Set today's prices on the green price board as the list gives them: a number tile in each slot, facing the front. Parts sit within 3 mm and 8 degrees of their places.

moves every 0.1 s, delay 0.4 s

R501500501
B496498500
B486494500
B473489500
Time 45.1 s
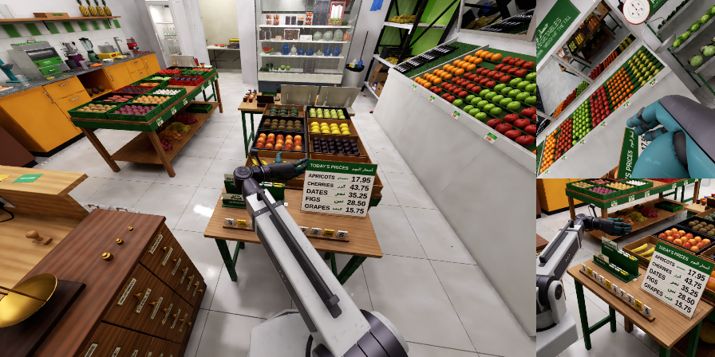C543 R528606401546509588589496454093t515490622i521603619m504605623r487605619l472601598e492608348

B461484500
B453480500
B448477500
B447477500
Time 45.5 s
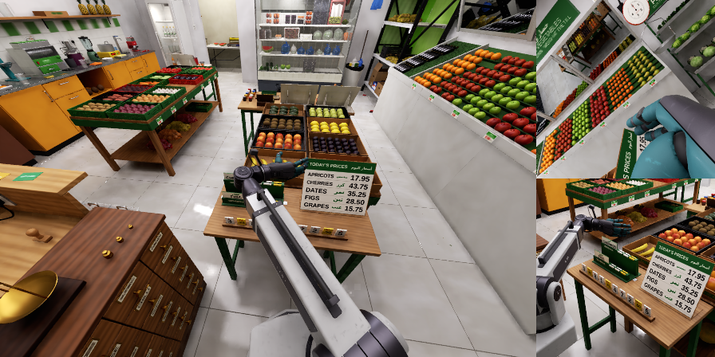C543 R529606399546509588589496454093t515490622i521603619m504605623r487605619l472601598e493608346

B450479500
B457482500
B466486500
B479491500
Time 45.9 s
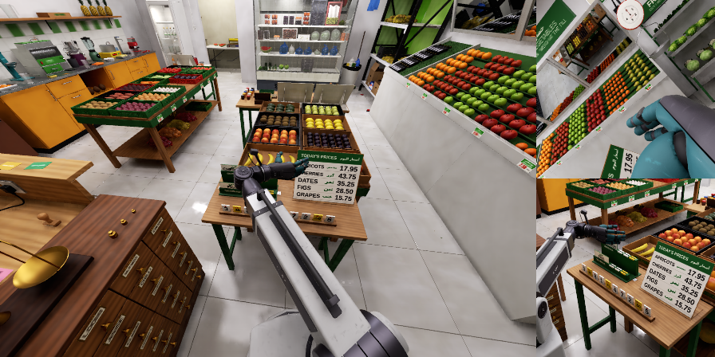C543 R528608397546509589589496455093t515490622i521603619m504605623r487605619l472601598e493611344

hold
hold
hold
hold
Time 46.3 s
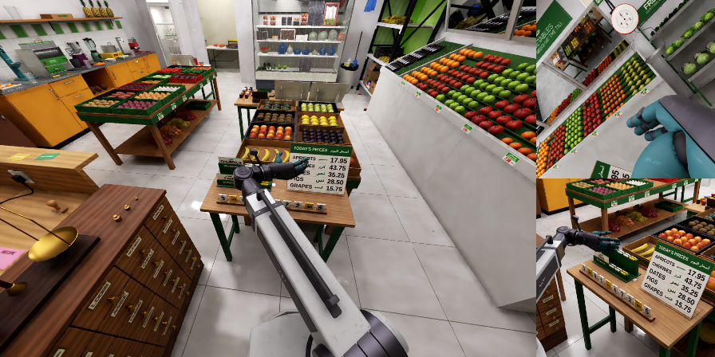C543 R528605401546509588589496454093t515490622i521603619m504605623r487605619l472602598e492608350

hold
hold
hold
hold
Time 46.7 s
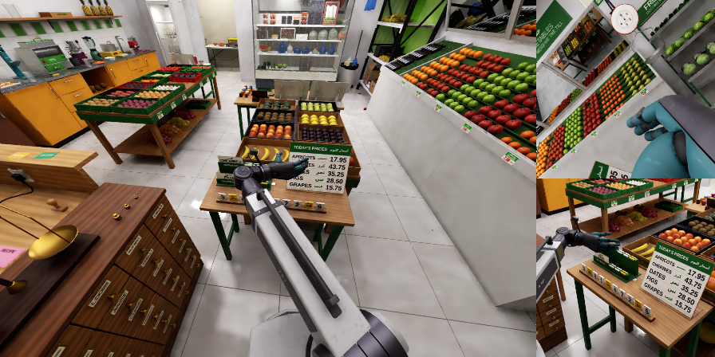C543 R528605402546509588589496454093t515490622i521603619m504605623r487605619l472602598e492608348

Rr500497501
Ri501500500m501500500r500478503l501490505
Ri502500500m502500500r501449493l503466506
Rr503434467l507442491
Rr503451460l508445473
Ri501500500r503476466l506464467
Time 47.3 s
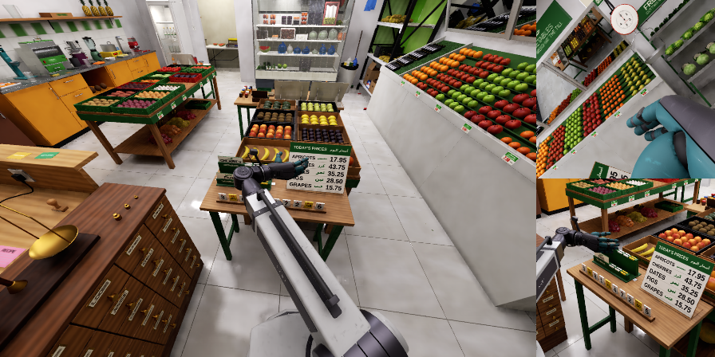C543 R528605402546509588589496454093t515490622i521603619m504605623r487605620l472602598e492608348

Rr501495488
Rr501499497
R501499503500499500500t500503500i500498501m500498500r500499496l502499496
R501498508501497498500t500506500i500495502m500494500
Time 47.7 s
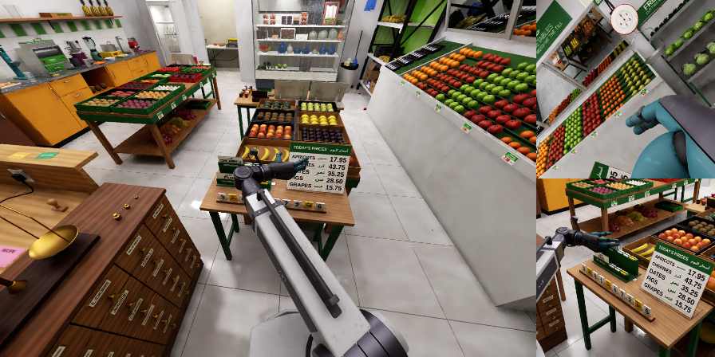C543 R528605402546509588589496454093t515490622i523603619m506605623r490538595l478546595e492608348

R501496515502493496500t500509500i500492502m500491500
R500493523503489493500t500510500i500491503m500489500
R498492528504486491500t500511500i500491502m500489500
R497493530504485491500t500511500i500493502m500489500
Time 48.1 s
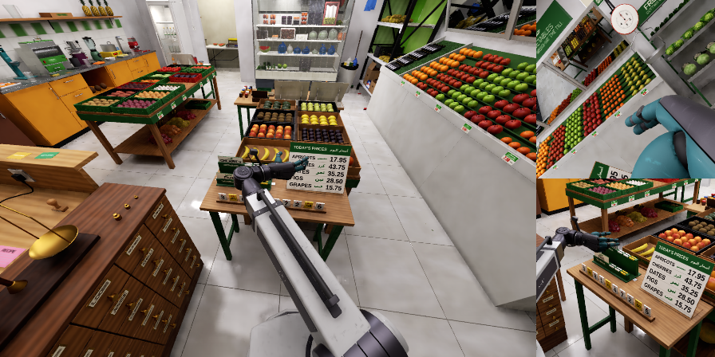C543 R528605402545509589589496455093t515491622i524603619m506605623r491532582l482533572e492608348

R495494529503484491500t500511500i500492501m500489500
R493495527502484491500t500509500i500491500m501489500
R491497525501484490500t500506500i500489500m501489500
R490500524500484490500t500505500i500489500m500489500
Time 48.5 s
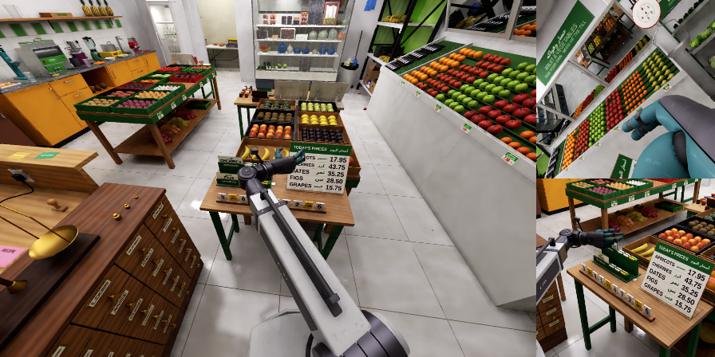C543 R526602411532501595594489468076t515502622i524593622m506593623r491532579l482532570e496610351

R489503523500483490500t500505500i500489500m500488500
R489506521498483490500t500506500i500489500m500489500
R488509519497484491500t500507500i500494500m500495500
R488511517496485491500t500507500i500495500m500497500
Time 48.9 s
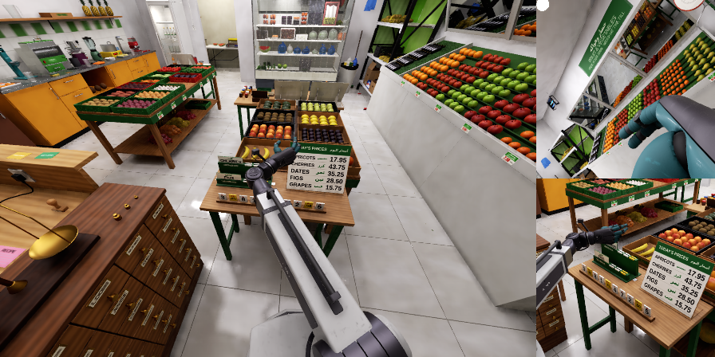C543 R522600423510495599596476489052t515514622i524582623m507579623r491532579l482532570e501614354

R488514515495485491500t500508500i500496500
R488517513494484490500t500505500
R488520512493485491500t500505500
R489523510492485491500t500504499i500497500m500498499r500499498
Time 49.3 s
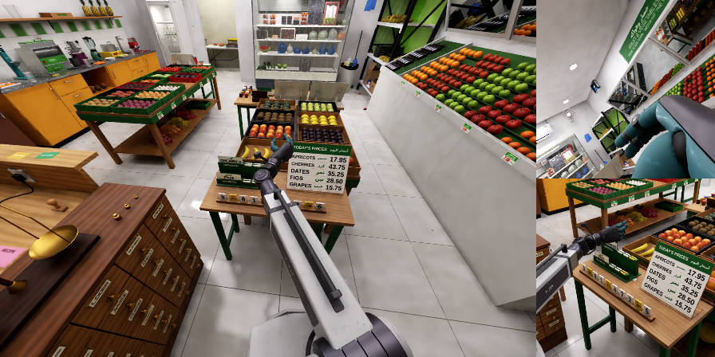C543 R516602431488497599592463510034t515519622i524570623m507567623r491532579l482532570e507618356

R490525508491485491500t499502500i500501500m500501500r500500499
R492527505490486491500t499501500i500501500m499500500
R493529503490487491500i500501500m500501500
R494531501489487492500
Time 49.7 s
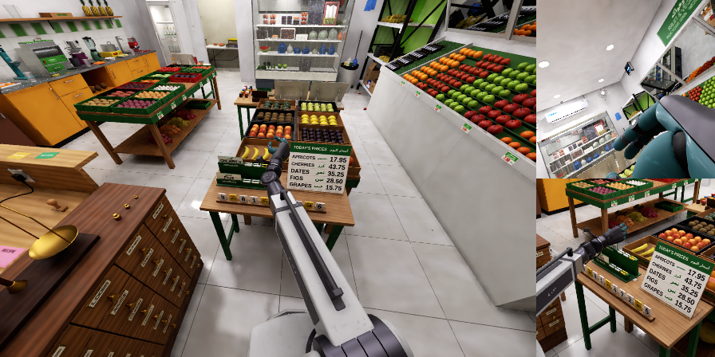C543 R508610438465510593580452535023t516527622i524565623m506565623r491532579l482532570e513621358

R496533500488488492500
R498535498488488492500
R500536496488489492500
R502537493487489492500
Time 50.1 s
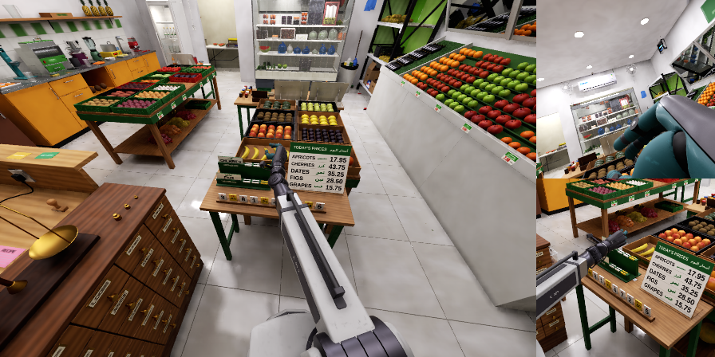C543 R503622440449528581563448557021t515529622i524565623m506565623r491532579l482532570e519625360

R505538491485490493500
R507539489485491493500
R508538487485491493500
R509537486484491493500
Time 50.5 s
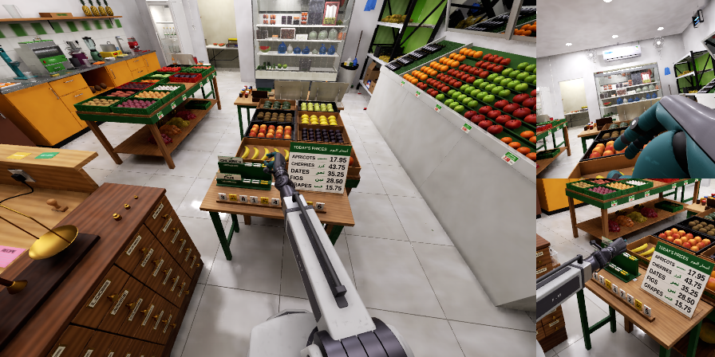C543 R501636439441545568548452573021t515529622i524565623m506566623r491532579l482532570e525628361

R511536484484492493500
R513535481484493493500
R513533480484493493500
R513529482486494494500
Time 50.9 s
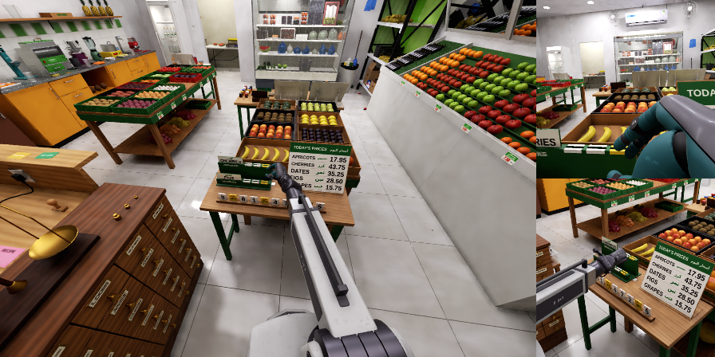C543 R503655432439565544530467590021t515529622i524565623m506566623r491532579l482532570e531631361

R511523485488496495500
R509516489491497496500
R507510493494498498500
hold
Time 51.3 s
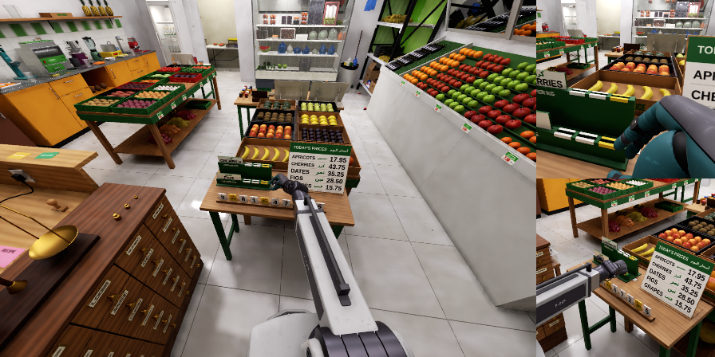C543 R508671423442579521517487598021t515529622i524565623m506566623r491532579l482532570e537634361

R501501500
hold
hold
R501506502
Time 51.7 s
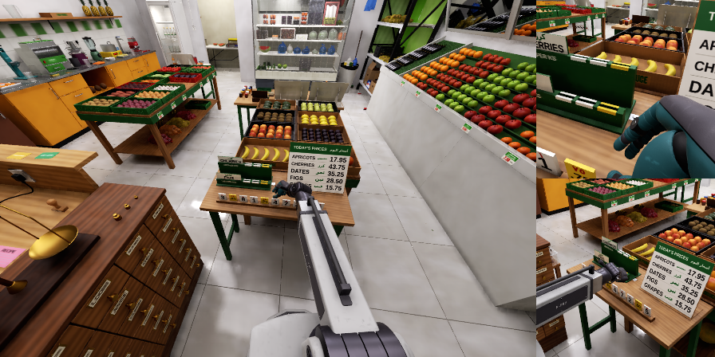C543 R512679417446584507512500599021t515529622i524565623m506566623r491532579l482532570e540636362

R501512503t500503500i500498500m500499500
R501518503t500506500i500494499m500496500
R501521502
R501518501t500505500i500495499m500496500
R501513500t500504500i500498500m500496500
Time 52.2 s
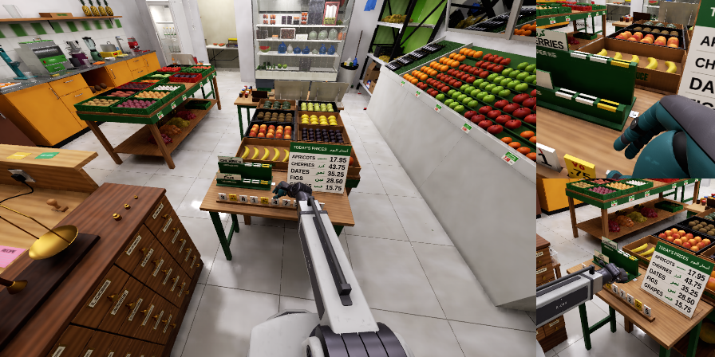C543 R512681417446584506512500599021t515529622i524565623m506566623r491532579l482532570e540637362

R501508500t500505500m500496500
Rt500505500m500495500
R501500501t500505500i500496499m500495500
Rt500505500i500495499m500495500
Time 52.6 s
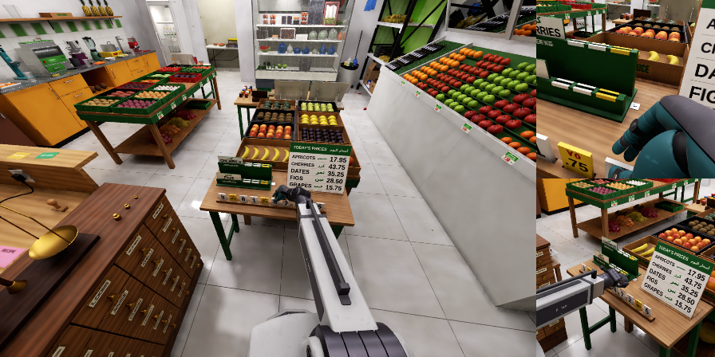C543 R512688418446584506512500599010t515535622i524559622m506562623r491532579l482532570e540643363

Rt500500499i500498500m500501500
Rt501507497i499499500m500498499r500499498
Rt501511495i499498499m499496497r500499496l501499497
Rl501499496
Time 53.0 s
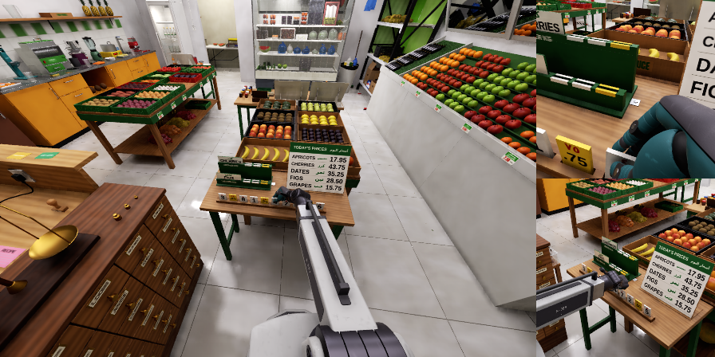C543 R512690418446584506512500599003t515540623i524558622m507557623r491532579l482532570e540645363

Ri499496499m499495498r500499496l502499496
Rt501508497r500499496l502499496
Rr500499496l501500496
Rr500499496l501499496
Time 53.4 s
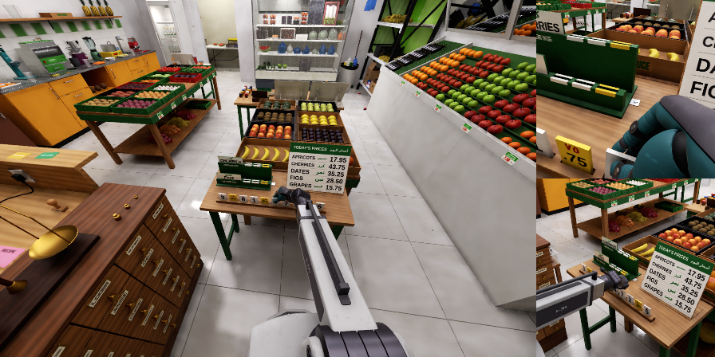C543 R512690418446584506512500599002t515540622i524558622m507557623r491531578l482532569e540645363

Rr500499496l501500497
Rt501509497r500499496l501500497
hold
Rr500499496
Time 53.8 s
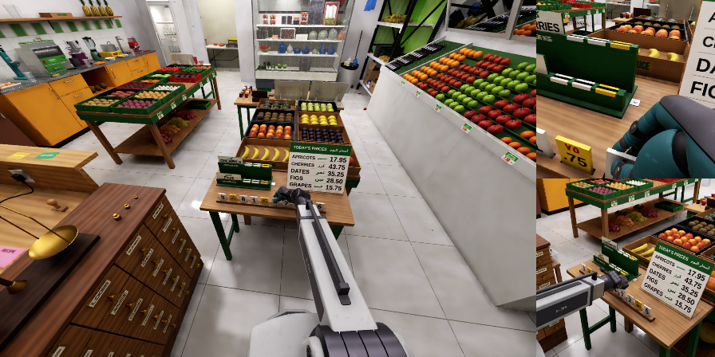C543 R512690418446584506512500599001t515541622i523557622m506556623r491530573l484530564e540645363

Rr500500496l500501499
R501500501
hold
Rr500500497
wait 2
R501492501
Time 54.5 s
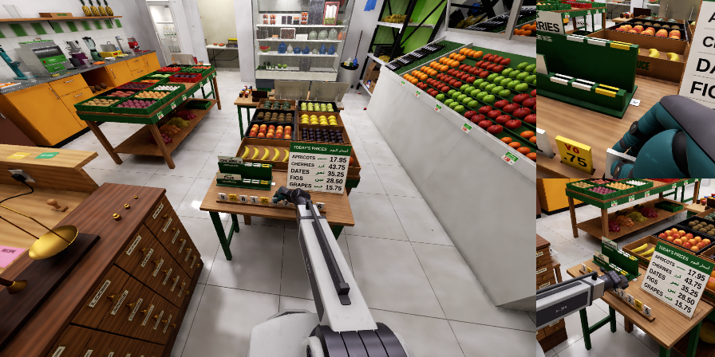C543 R512690418446584506512500599001t515541622i523557622m506556623r492529567l484531558e540645363

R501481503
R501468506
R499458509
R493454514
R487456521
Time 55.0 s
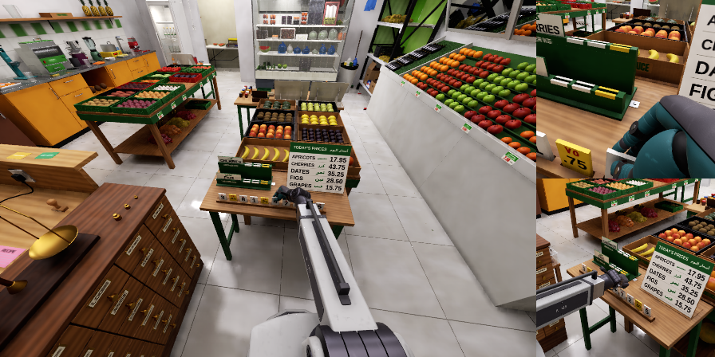C543 R512688418446584506512500599001t515541622i523557622m506556623r492529566l483531558e540644363

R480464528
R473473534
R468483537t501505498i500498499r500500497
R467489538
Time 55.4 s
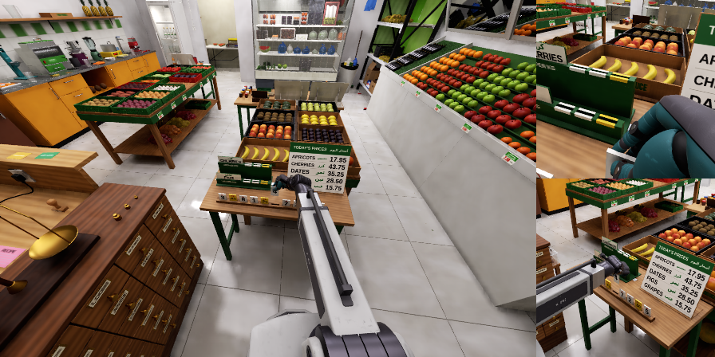C543 R510670423446584506512500599001t515541622i523557622m506556623r492529566l483531557e539630366

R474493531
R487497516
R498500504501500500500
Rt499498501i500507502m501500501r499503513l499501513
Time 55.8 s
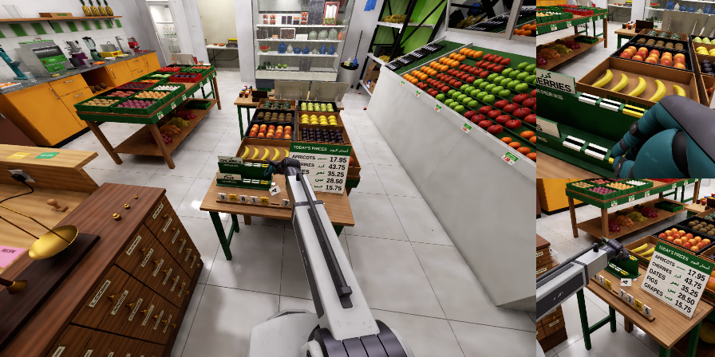C543 R498659438446584506512501599000t515545621i523555621m506554622r492529566l483531557e529620380

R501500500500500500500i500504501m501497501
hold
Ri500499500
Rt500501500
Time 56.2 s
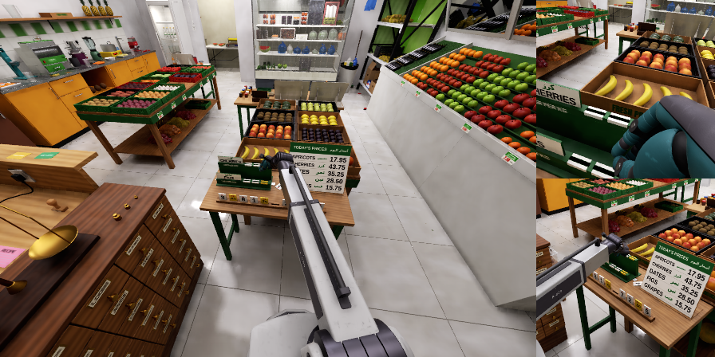C543 R493658444447584506512500599000t515546621i523555621m506554622r492529565l483531558e523618388

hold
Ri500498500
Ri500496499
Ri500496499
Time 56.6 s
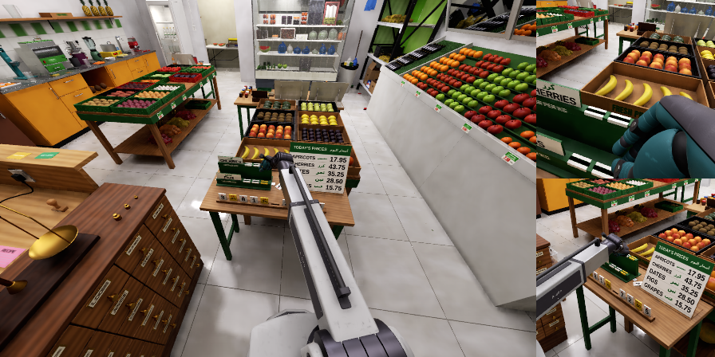C543 R493658444447584506512500599000t515543622i523559622m507552624r491532579l482532570e523618388

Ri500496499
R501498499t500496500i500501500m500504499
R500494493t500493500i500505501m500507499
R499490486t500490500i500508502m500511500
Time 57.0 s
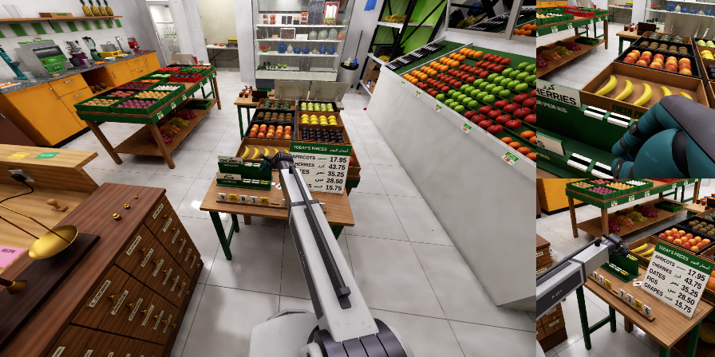C543 R493658444447584506512500599000t515543622i524556622m507552624r491532579l482532570e523618388

R498486479t500490500i500509501m500510500
R498484477
R499488483
R500493491
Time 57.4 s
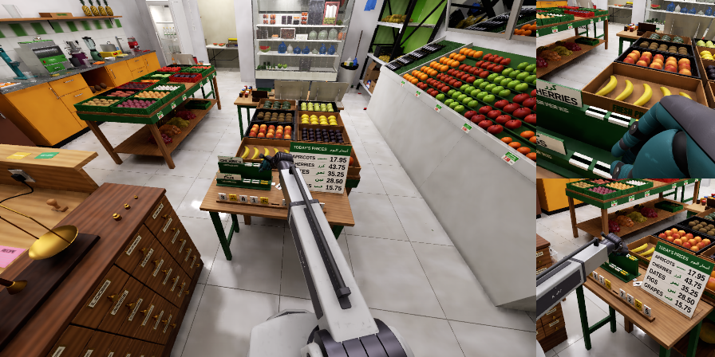C543 R492656442447584506512500599004t515539622i524558622m507557623r491532579l482532570e523617387

R501497497
hold
hold
hold
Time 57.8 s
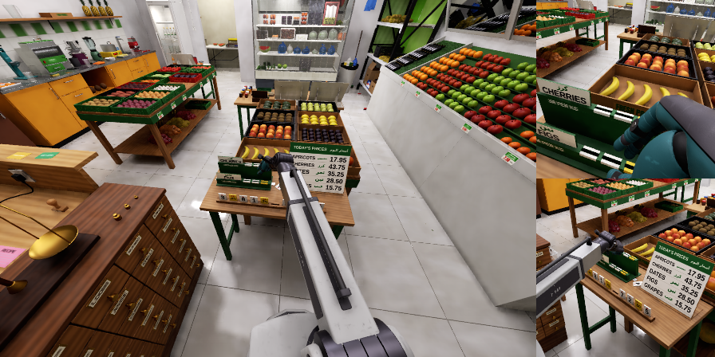C543 R491651433447584507512500599019t515530622i524565623m507565623r491532579l482532570e522612379

R501500500t500497500i500504500m499498499
Rt499486502i498516500m499490494
Rt499473502i497529498m498482486
Rt500467500i495532495m500476472
Rt501474498i495524495m501482475
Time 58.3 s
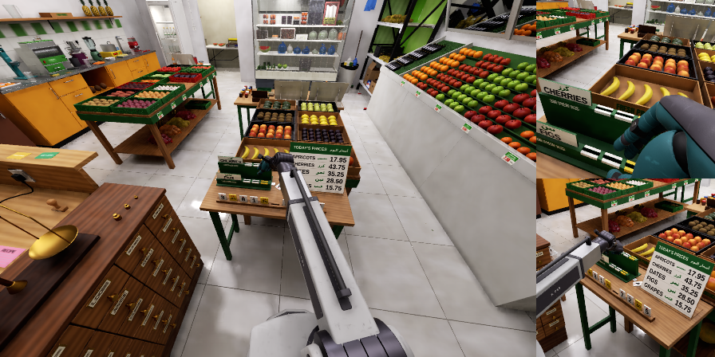C543 R491650433447584506512500599020t515530622i524565623m507565623r491532579l482532570e522612378

Rt501483498i495512497
Rm500496493
Rm500498494
R501500501t499500499i499499500m500499495
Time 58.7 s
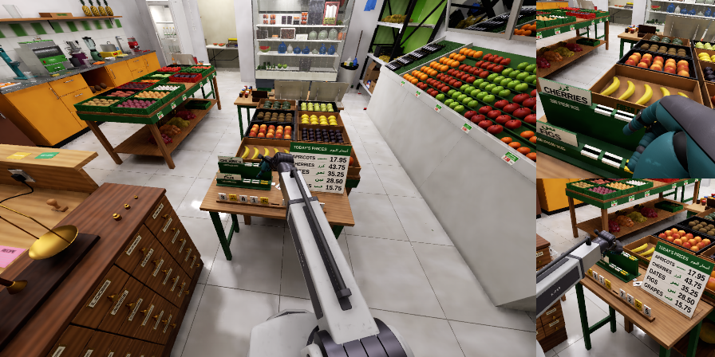C543 R491650433447584506512500599047t515507624i521591622m505547609r491532579l482532570e522612377

R506502505500499499500t500505499i500496501
R513506509501498498500t500508500i500493502
R518509513502495494500t500510500i500491502
R521511516503490489500t500510500i500491502
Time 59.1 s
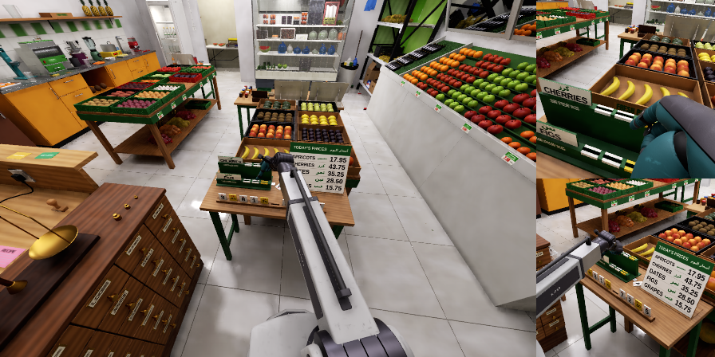C543 R491650433447584506512500599065t515490622i516603619m506537589r491532579l482532570e522612377

R521510516503488487500t500510495i500490496
R518509514503488487500t500511488i500491493
R515508512503488487500t500510487i499494493
R514507511503487487500t499502496i499496493
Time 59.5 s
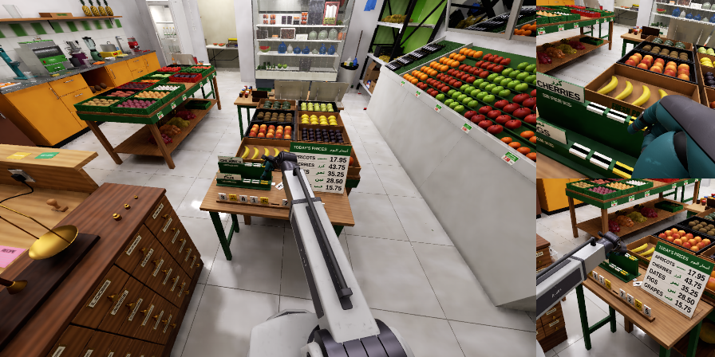C543 R497653437452588505505497600052t515499622i516595621m506536587r491532579l482532570e525613381

R513507510503487487500t500502496i500496493
R512507510503487488500t500503498i500498500m500500499r500499499
R512507510503487488500t500501498i500501500
R513507510503487488500t500501500i500499500
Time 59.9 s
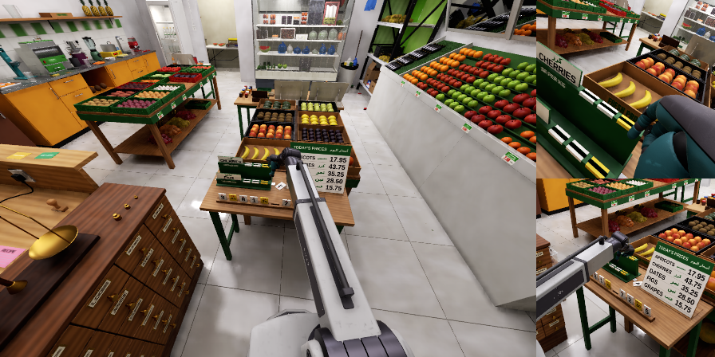C543 R505658443470595502486494599033t516512611i515585614m506536587r491532579l482532570e530614389

R513508510503487488500t500503500i501495497m500499498r500499497l500500499
R513509510502486488500t500500499i500500499m500500501r500500499l500500501
R512512510502486488500t500499500i500501500m500500501
R512516510502486489500t500502499i500498500m500499499r500500498l501500500
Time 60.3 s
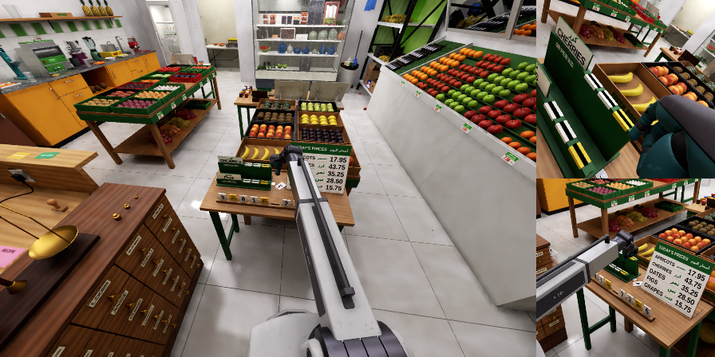C543 R511661447488599502465494593031t515514609i515583612m506537586r491531578l482532570e532614396

R510523509502486489500t500499500i500501500m500500501r500501500l500501501
R509531509502487490500t500502499i500497499m500500499r500500499l501500500
R506539509502492494500t500504499i500496499m500498496r500499496l501499497
R504543507501497498500i501495499l502499496
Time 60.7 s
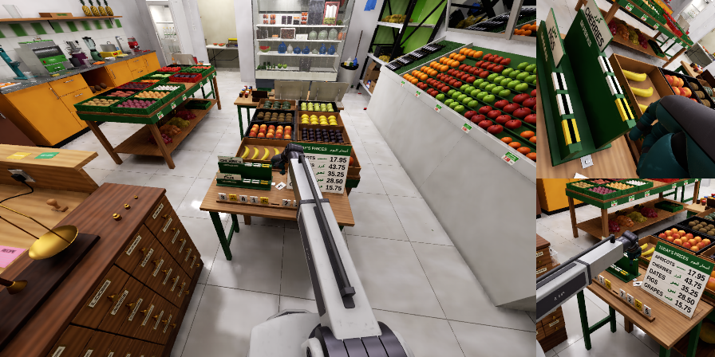C543 R517666451506600505445499584029t515514609i515581610m506536587r491531578l482532570e534616402

R502540505t500498499i500503498m500501502r500500501l500501502
R501534504t500496500m500502504l500501502
R501526503
R501518502i500501500l500501502
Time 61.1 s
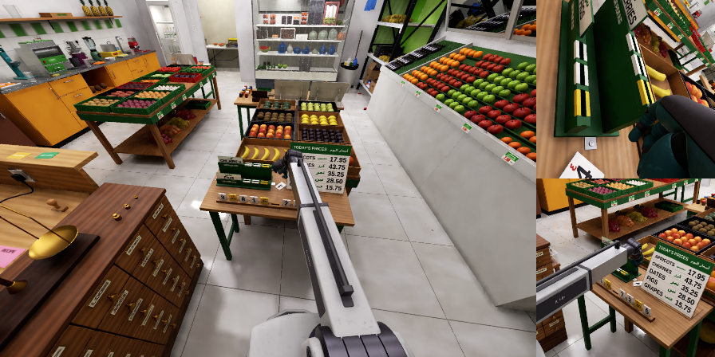C543 R520678455516598509433504574026t515516608i516579610m506536585r491531577l482532569e535626408

R501509501
hold
Rl500500501
hold
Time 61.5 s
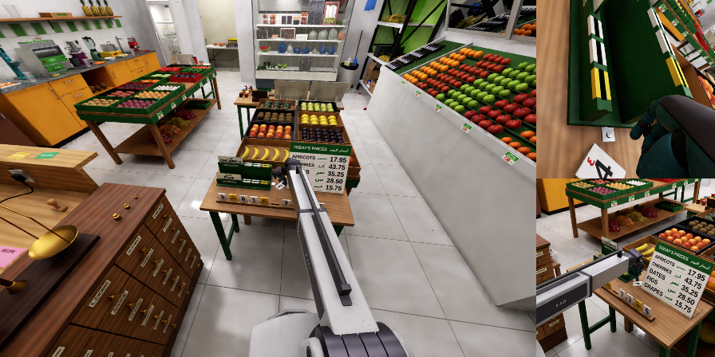C543 R520694457516598509433504574029t515515608i516581608m506536587r491531578l482532569e535639410

hold
R501504500
R501509500500500499500
R501513500
R501515500
R501512500
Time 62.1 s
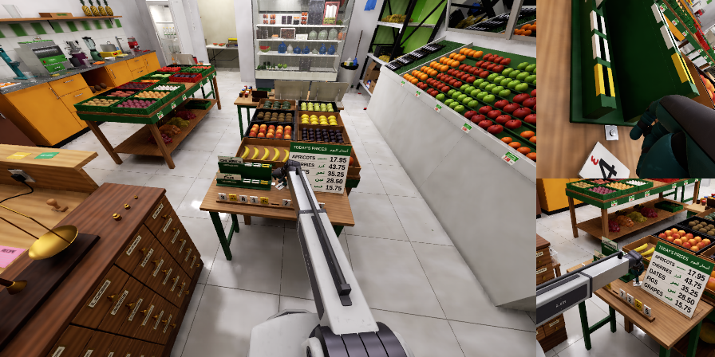C543 R520696457516598509433504574029t515514608i516581608m506536587r491531579l482532570e535641410

R501508499
hold
hold
hold
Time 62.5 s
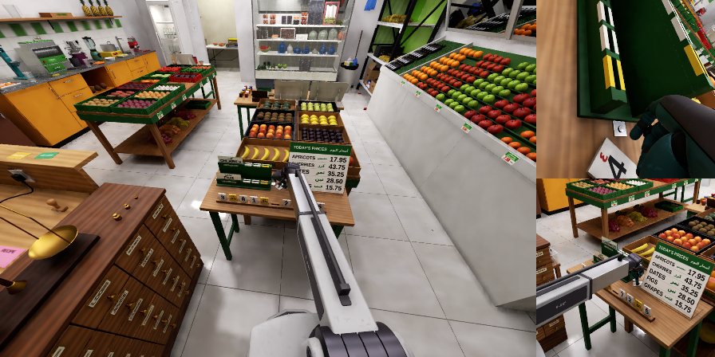C543 R521701457517598509433505574029t515514608i516581608m506536587r491531579l482532570e535646410

R501501501
R501503501
R500505500
R500505500
R501505500
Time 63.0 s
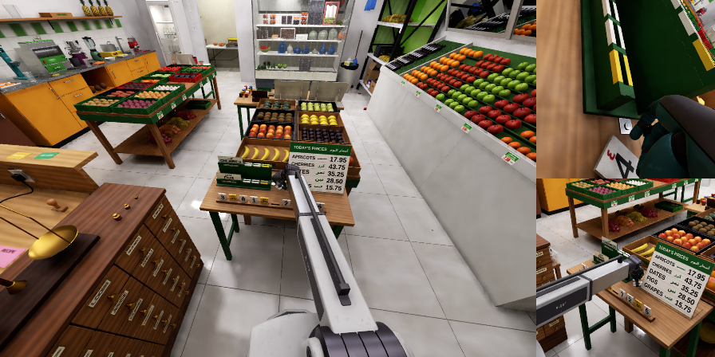C543 R521703456517598509433505574029t515514608i516581608m506536587r491531579l482532570e535648410

R501504500500501499500
R501504500
R501500500500500500500
Ri500501501
